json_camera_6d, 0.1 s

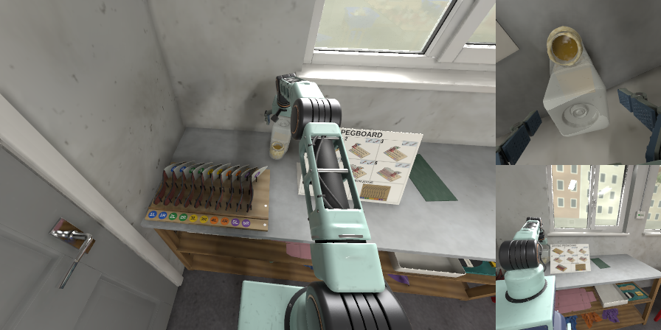R 172 -193 997, 12 36 92, -95 -24 22, 135. Base. Head 6 49. Camera 759, 0 -66 -75
{"arm": {"position": [0.172, -0.193, 0.997], "rotation": [-0.298, 0.900, -0.316, -0.947, -0.238, 0.215], "gripper": 0.135}, "base": [0.000, 0.000, 0.000], "head": [0.101, 0.852]}

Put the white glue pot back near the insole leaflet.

{"arm": {"position": [0.170, -0.202, 0.974], "rotation": [-0.298, 0.900, -0.317, -0.947, -0.238, 0.215], "gripper": 0.135}, "base": [0.000, 0.000, 0.000], "head": [0.098, 0.850]}
